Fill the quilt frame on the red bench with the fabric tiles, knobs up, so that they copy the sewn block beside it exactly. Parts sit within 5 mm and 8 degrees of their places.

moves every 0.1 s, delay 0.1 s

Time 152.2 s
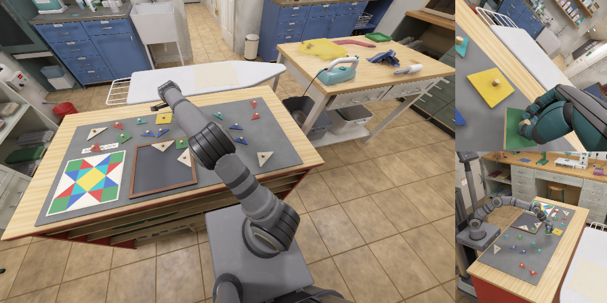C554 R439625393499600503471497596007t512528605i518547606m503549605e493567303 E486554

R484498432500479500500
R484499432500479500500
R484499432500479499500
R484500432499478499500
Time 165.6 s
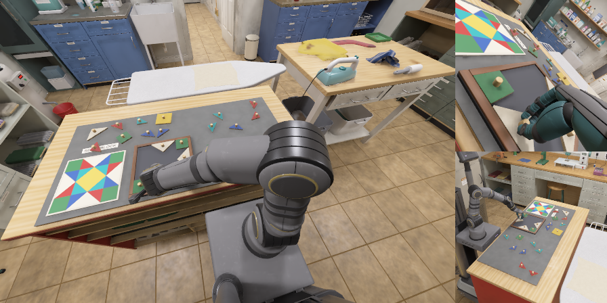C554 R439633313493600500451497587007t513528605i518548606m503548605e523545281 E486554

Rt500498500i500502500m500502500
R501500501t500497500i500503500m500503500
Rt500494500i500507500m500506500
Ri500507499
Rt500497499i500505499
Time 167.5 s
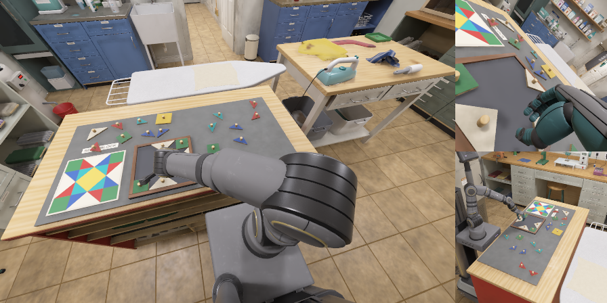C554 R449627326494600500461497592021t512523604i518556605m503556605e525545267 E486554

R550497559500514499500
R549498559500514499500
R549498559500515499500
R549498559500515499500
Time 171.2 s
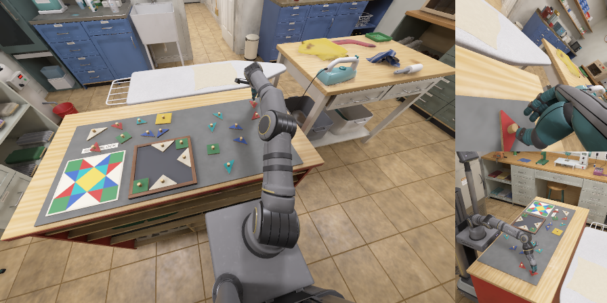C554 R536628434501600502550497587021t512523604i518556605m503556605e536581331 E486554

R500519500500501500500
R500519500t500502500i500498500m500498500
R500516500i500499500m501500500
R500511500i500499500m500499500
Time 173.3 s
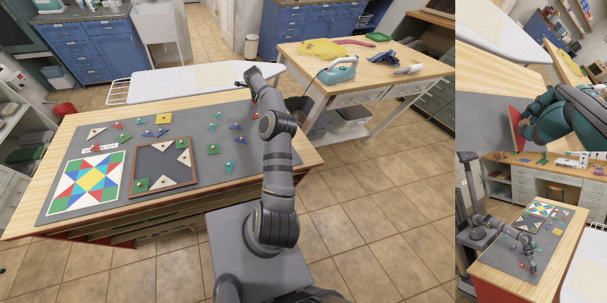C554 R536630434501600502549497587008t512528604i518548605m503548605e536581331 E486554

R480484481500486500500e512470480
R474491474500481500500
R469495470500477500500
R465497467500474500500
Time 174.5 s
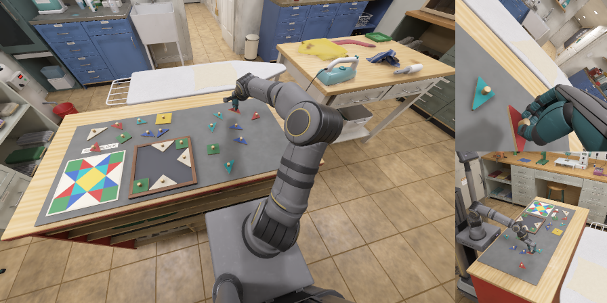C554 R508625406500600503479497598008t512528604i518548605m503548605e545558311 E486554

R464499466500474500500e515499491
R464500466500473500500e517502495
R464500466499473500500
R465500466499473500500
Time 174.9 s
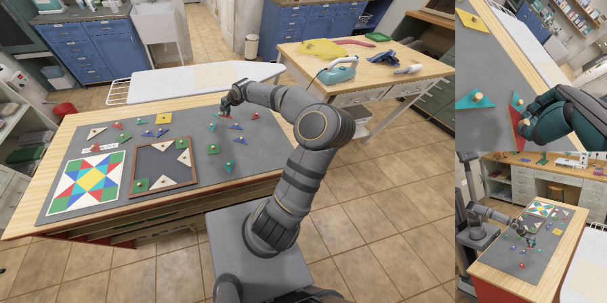C554 R497624396499600503452497588008t512528604i518548605m503548605e549557307 E486554

R465499466499474500500
R465500466500474500500
R465500466500474500500
R464500466500473501500
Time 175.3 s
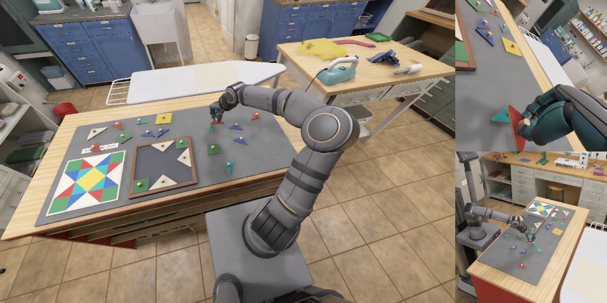C554 R486625385499600502429498571008t512528604i518548605m503548605e553559307 E486554

R464501466499473501500
R464501467500473501500
R464501467500474500500
R464501466500474500500
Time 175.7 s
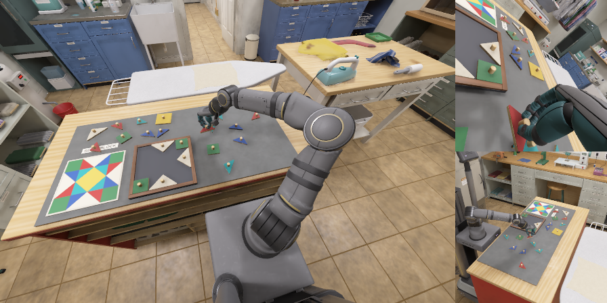C554 R474625374498600502412497548008t512528604i518548605m503548605e556562311 E486554

R464501466500474500500
R465501466499473500500
R465501466499473500500e492519523
R465501466499473500500e488519523
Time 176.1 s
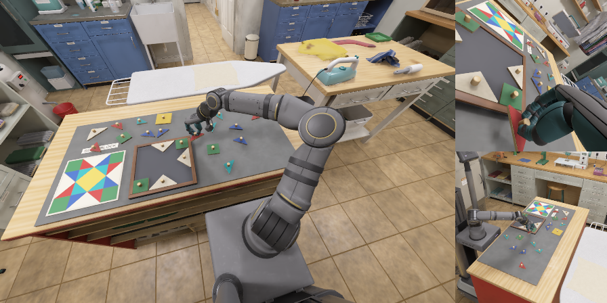C554 R463625363498600501402498521008t512528604i518548605m503548605e555566316 E486554

R465501467500474500500e484518522
R466501468500476500500
R469501471500478501500
R474501476500481501500
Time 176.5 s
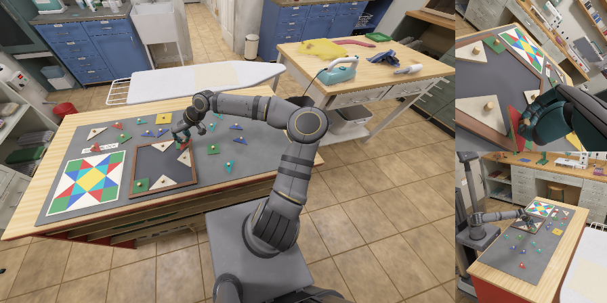C554 R453626352498600500400498493008t512528604i518548605m503548605e551572323 E486554

R481501481500485501500
R488500488
hold
hold
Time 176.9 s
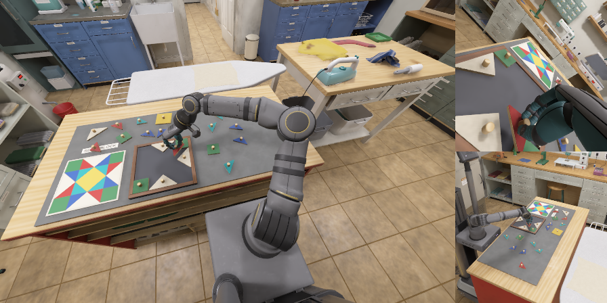C554 R447626346497600500403497478008t512528604i518548605m503548605e546575326 E486554

hold
hold
R500507501498504497500
R500514502497508495500
R500518502497509495500
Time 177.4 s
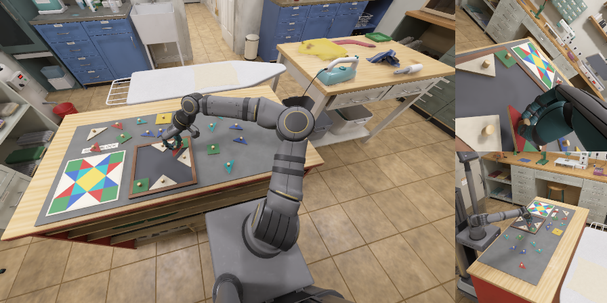C554 R446627346498600499402498479008t512528604i518548605m503548605e545575327 E486554

R501518502
R503514502
R505510503
R506506504
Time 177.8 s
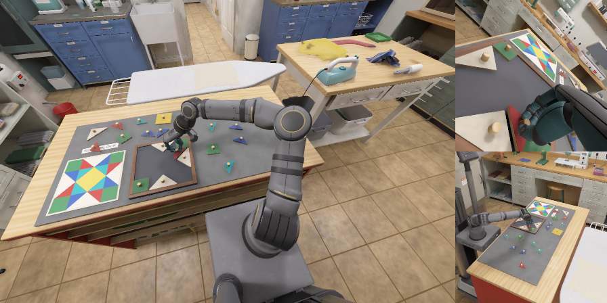C554 R447632347502600497401501485008t512528604i518548605m503548605e543574326 E486554

R506503504t501502500i500499500
Rt500501500
Rt500499500i500501500m500501500
Rt500498500i500501500m500502500
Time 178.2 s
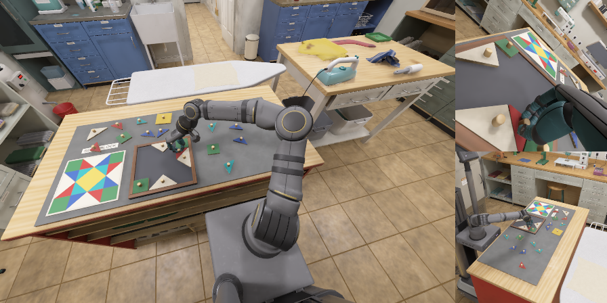C554 R448633348502600497401501486008t512528604i518549605m503548605e544575327 E486554

Rt500497500i500502500m500503500
Rt500497500i500503500m500503500
Rt500496500i500506500m500506500
Rt500498500
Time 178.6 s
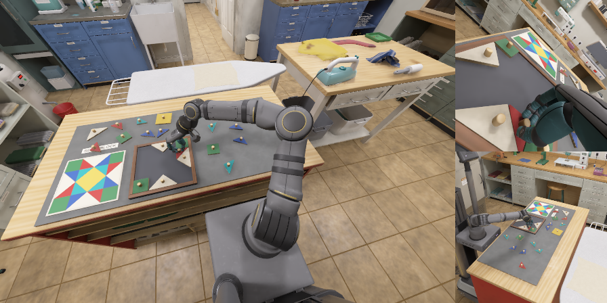C554 R448634348502600497401501486014t512524604i518551605m503551605e545575327 E486554

hold
Ri499502500
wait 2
R500493500
R501486500
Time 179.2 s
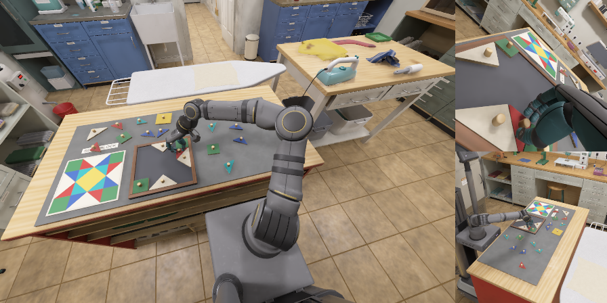C554 R448634348502600497401501486021t512523604i517556605m503556605e545575327 E486554

R506482501
R515483502500501500500
R528487504501503501500
R541490506501505501500e536497484
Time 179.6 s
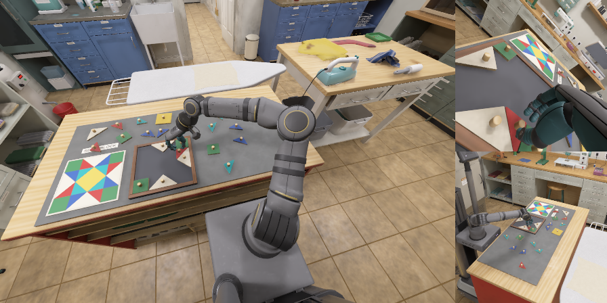C554 R449629348502600497401501486021t512523604i517556605m503556605e546573325 E486554

R554494508501506502500
R563497509501507502500
R565500509501507502500
R562502508502507502500
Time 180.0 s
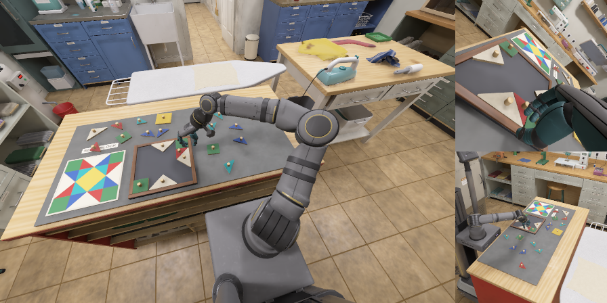C554 R464627350500600498400499492021t512523604i517556605m503556605e559573320 E486554

R551503507501506501500
R540503505501505501500
R525502504
R513501502
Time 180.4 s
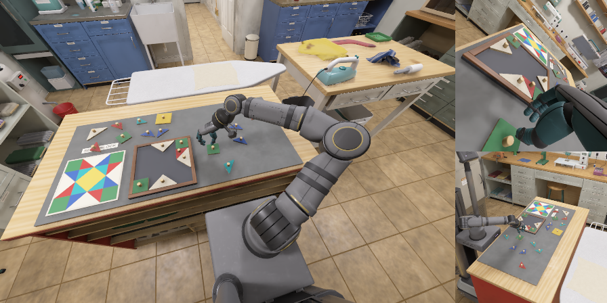C554 R481627353497600500400497499021t512523604i517556605m503556605e571574311 E486554

hold
hold
hold
R500507501
R500513501
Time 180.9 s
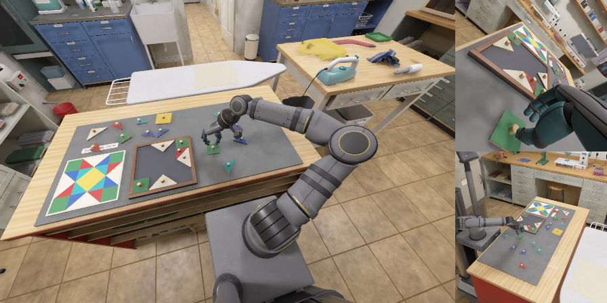C554 R484628353497600500400497500021t512523604i517556605m503556605e573575309 E486554

R500518501
R500519501t500502500i500498500m500499500
R500515501m501500500
R500511501m500499500
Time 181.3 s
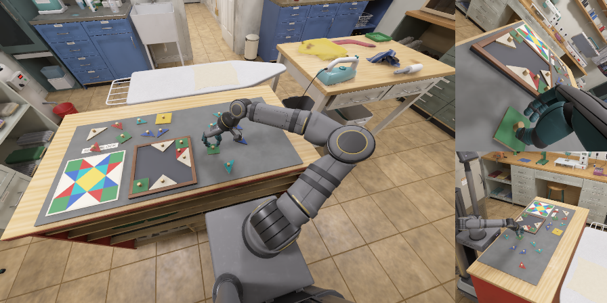C554 R484632354497600500400497500020t512523604i517556605m503555605e573576310 E486554

Rt501502500i500499500
Rt501500500
hold
Rt500502500i500497500m500498500
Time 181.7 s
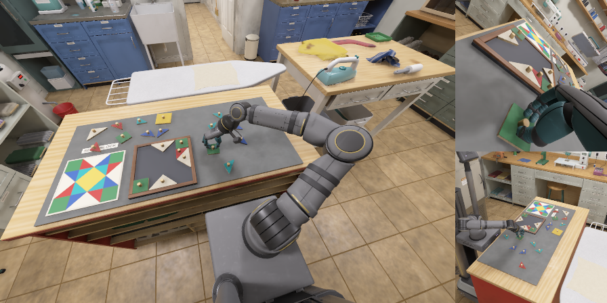C554 R484635354497600500400497500017t513525604i517554605m503555605e573576311 E486554

Rt500504500i500495500m500496500
Ri500494500m500496500
Rt500504500i500494500m500496500
Rt500502500m500496500
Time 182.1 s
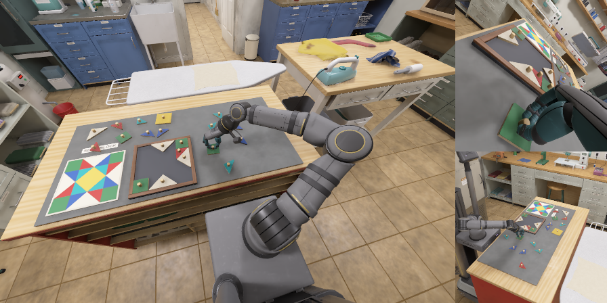C554 R484635354497600500400497500010t513528604i517550606m503551605e573576311 E486554

Rt500499500i500500499m500495500
Ri500500499m500495500
Rm500497500
R500499500t500504499i500496500m500501500
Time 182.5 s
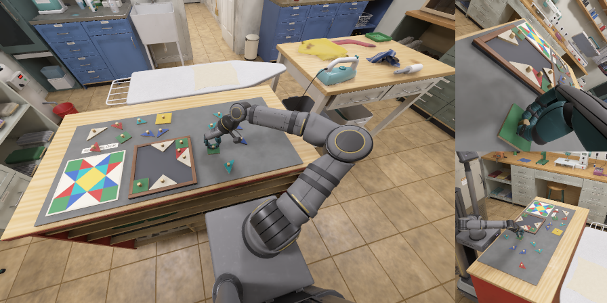C554 R484635354497600500400497500009t513526605i518549605m503546605e573576311 E486554

R500491500
R500482499
R497474496i500498499
R492472490
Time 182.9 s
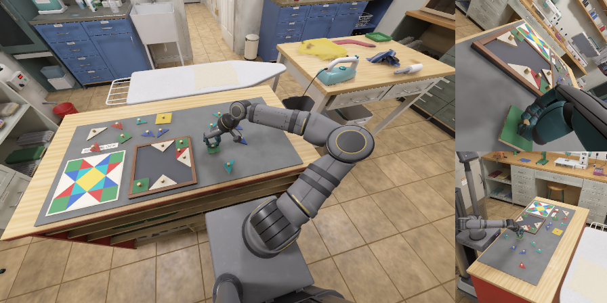C554 R484632354497600500400497500008t513527604i518548606m503548606e573576310 E486554

R485478481500499500500i500498499
R477485472500498500500
R470492462500497500500e491488499
R465495456500496500500e487486500
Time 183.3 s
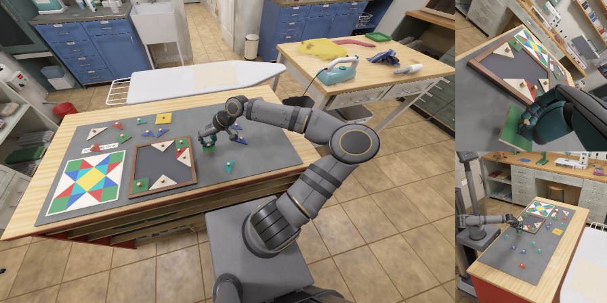C554 R479625348497600500400497499008t512528604i518548606m503548606e572572308 E486554

R462498451499496500500
R461500450499496500500
R462502452499496500500
R466503456500496500500
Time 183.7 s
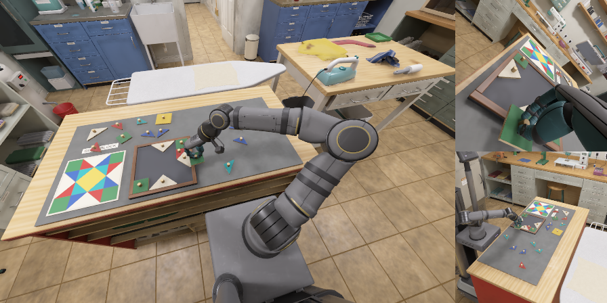C554 R468625333498600500400498495008t512528604i518548606m503548606e567567308 E486554

R472503463
R479502471500498501500
R487501482
hold
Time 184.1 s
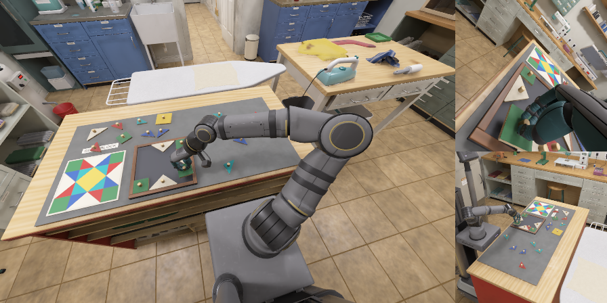C554 R459626321498600500400498492008t512528604i518548606m503548606e561562308 E486554

hold
R499500500
hold
R500500501
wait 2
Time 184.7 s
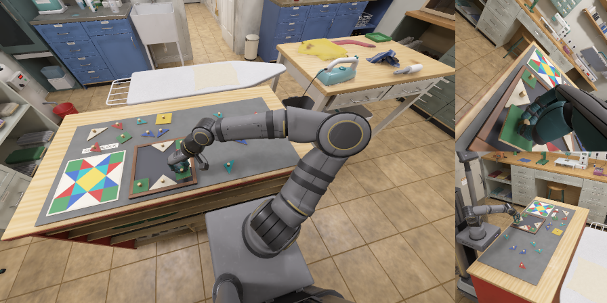C554 R458626320497600500400497491008t512528604i518548606m503548606e559561308 E486554

hold
R501500501
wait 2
R501506501500505502500
R501512500499510503500
R501515500499510503500
R501513500500507502500
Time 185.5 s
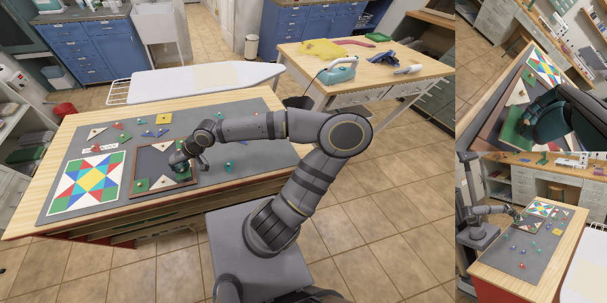C554 R458628320496600500400496495008t512528604i518548606m503548606e559561306 E486554

R501509501
R501506501
R500505500
R500505500
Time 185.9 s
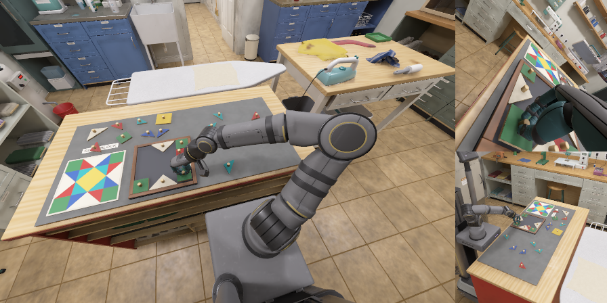C554 R458631320494600500400494501008t512528604i518548606m503548606e559559305 E486554

R500504500
hold
hold
hold
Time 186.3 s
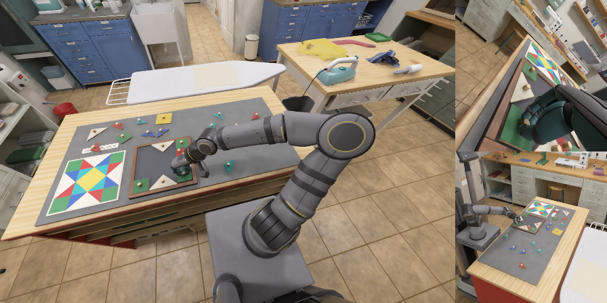C554 R458633320494600500400494501008t512528604i518548606m503548606e558559305 E486554

R503501499
R504502498t501502500
R504502498t500501500i500499500
Rt500499500i500501500m500501500
Rt500499500i500501500m500502500
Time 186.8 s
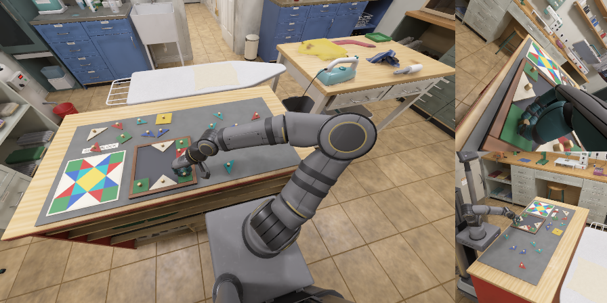C554 R459633319494600500400494501008t513527605i518548606m503548606e559559304 E486554

Rt500498500i500502500m500503500
Rt500497500i500503500m500503500
Rt500494500i500507500m500507500
Rt500496500
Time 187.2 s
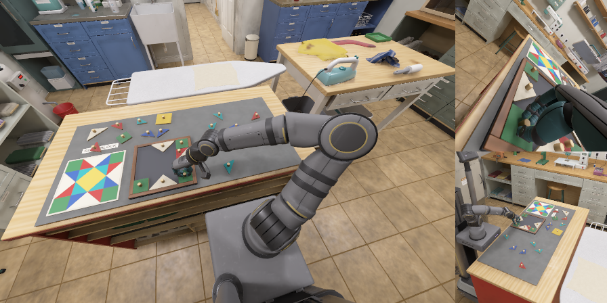C554 R459633319494600500400494501014t512525605i518551606m503551606e559559304 E486554

Rt500498500
hold
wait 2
R500494501
R501488501
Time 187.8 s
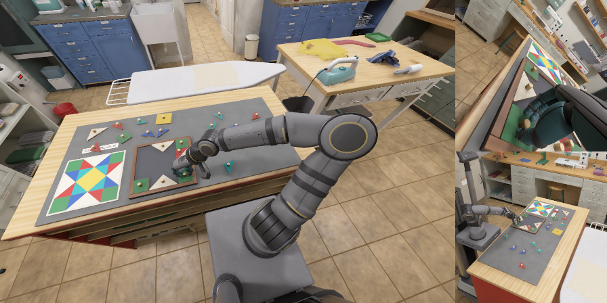C554 R459633319494600500400494501022t512522605i518556606m503557606e559559304 E486554

R505484505
R512484510499499500500
R523487520500497499500
R533490528500495499500
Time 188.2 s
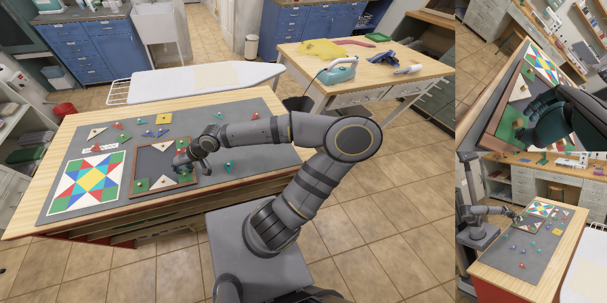C554 R461629321494600500400494501022t512522605i518556606m503557606e561560304 E486554

R544492537500494499500
R552494543500493499500
R558496547500492499500
R560498549500492499500
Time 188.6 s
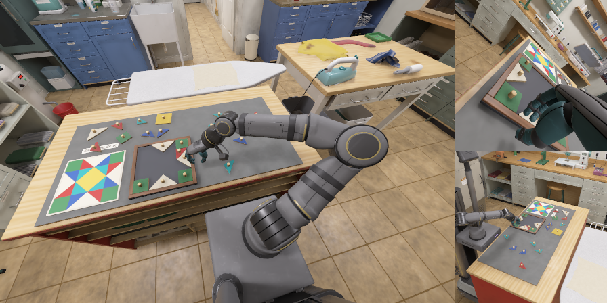C554 R474627332495600500400495494022t512522605i518556606m503557606e572569305 E486554

R560499549500492499500
R560501549500492498500
R560502549500492498500
R559504549500492498500
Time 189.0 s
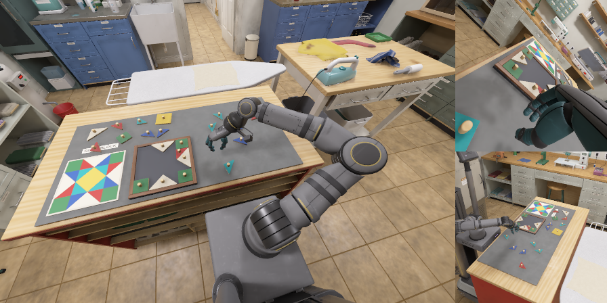C554 R492626347495600499401495486022t512522605i518556606m503557606e580580305 E486554

R556504547500492498500
R552505543500493498500
R543504535500494498500
R533503527501495499500e498512510
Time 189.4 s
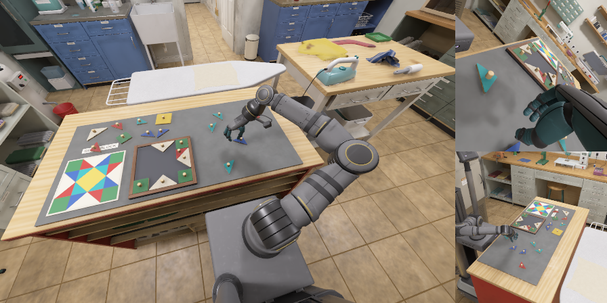C554 R509628361497600499403496477022t512522605i518556606m503557606e582586308 E486554

R520502517
hold
hold
R501500501
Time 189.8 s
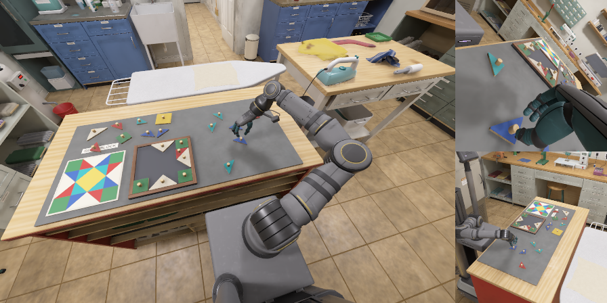C554 R516628367497600499404497474022t512522605i518556606m503557606e581589310 E486554

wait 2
R500506501
R499512501
R499517501
R499518501t500502500i500498500m501499500
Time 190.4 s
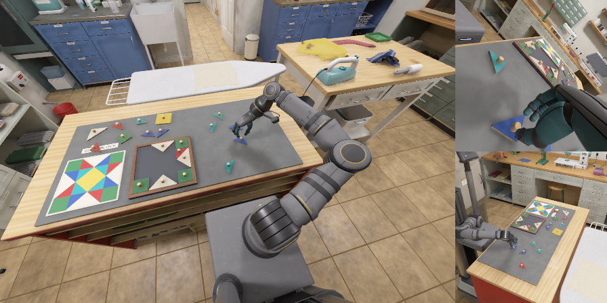C554 R516630367497600500403497474022t512522605i518556606m503557606e582589310 E486554

R500515500t500503500m501497500
R500511500
hold
hold
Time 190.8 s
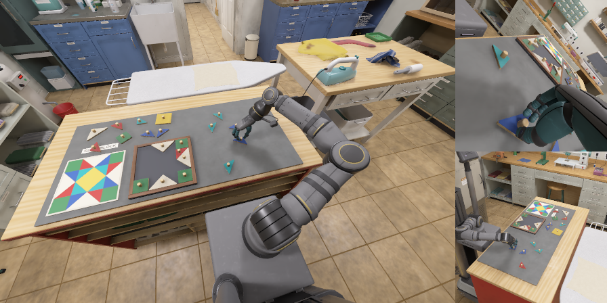C554 R516635367497600499404497474017t512524605i518554606m504554606e582591311 E486554

hold
Rt500503500i500495500m500497500
Rt500505500i500493500m500494500
Rt500505500i500493500
Rt500505500i500492500m500494500
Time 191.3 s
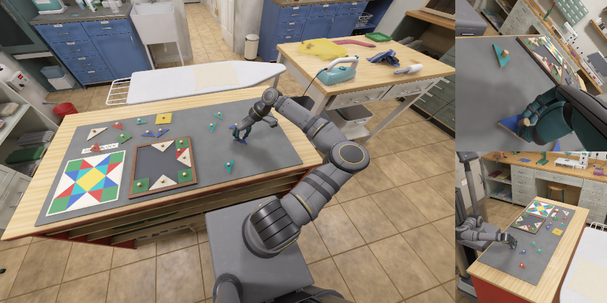C554 R516635367497600500403497474011t512527605i518551606m504551606e582591311 E486554

Rt500501500i500498499m500494500
Rt501504499i499496498m500499499
R500499501
R500491501
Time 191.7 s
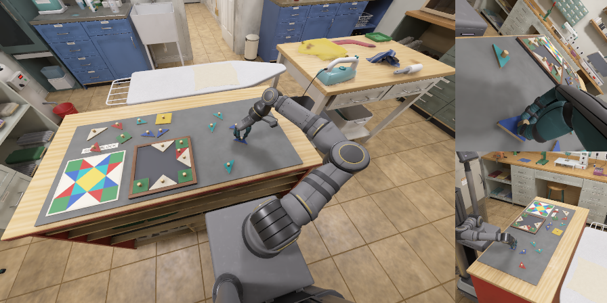C554 R516635367497600500403497474007t512527605i518547606m504547606e582591311 E486554

R499482500
R496475499500503500500
R492473498499505500500
R485478497499510500500
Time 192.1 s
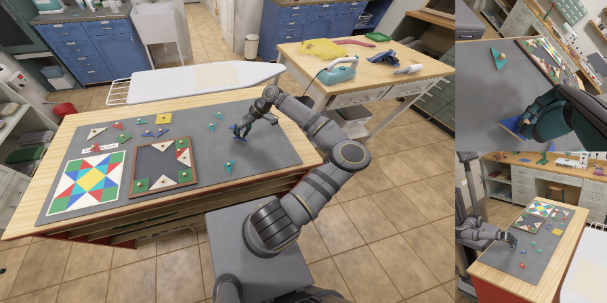C554 R515631367497600500403497474007t513528605i518547606m504548605e582590310 E486554

R477485496500514500500
R469491495500519500500
R464495493500523500500e497481490
R461496493500525500500
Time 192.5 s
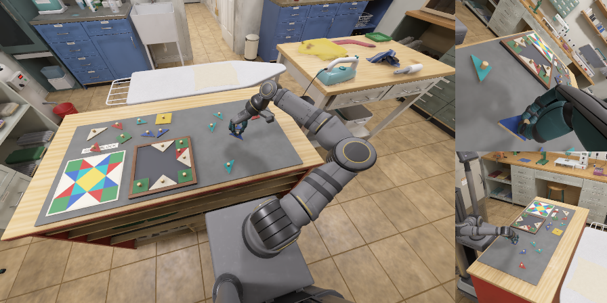C554 R510625366498600500401498487007t513528605i518547606m504548605e581584309 E486554

R460498493500526501500
R459499492500526501500
R459499492500526501500
R459499492500526501500
